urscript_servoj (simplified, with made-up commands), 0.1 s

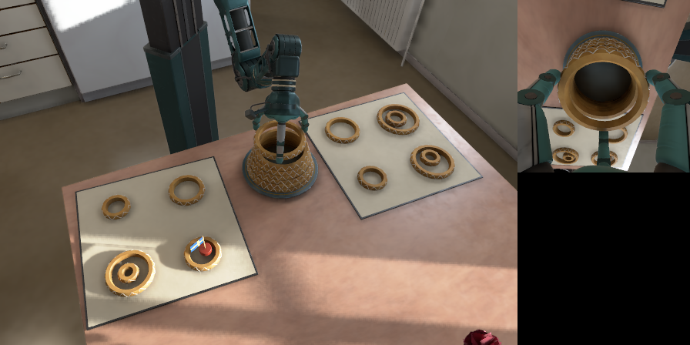R joints 34 26 119 -21 -108 -162, 405 -268 141, -1 0 -100, -41 91 0, 138, tips 0 -78 154, 66 38 153, -67 38 153. Torso joints 735. Base. Camera 709 -991 948, -29 56 -78, 89 46 0
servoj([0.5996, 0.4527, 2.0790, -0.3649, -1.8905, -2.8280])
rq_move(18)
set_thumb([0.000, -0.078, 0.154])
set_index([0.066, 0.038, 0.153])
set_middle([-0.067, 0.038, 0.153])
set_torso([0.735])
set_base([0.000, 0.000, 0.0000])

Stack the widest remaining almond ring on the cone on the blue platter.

servoj([0.5890, 0.4544, 2.0750, -0.3580, -1.8873, -2.8229])
rq_move(43)
set_thumb([-0.001, -0.070, 0.156])
set_index([0.053, 0.032, 0.156])
set_middle([-0.053, 0.030, 0.156])
set_base([0.000, 0.000, -0.0001])
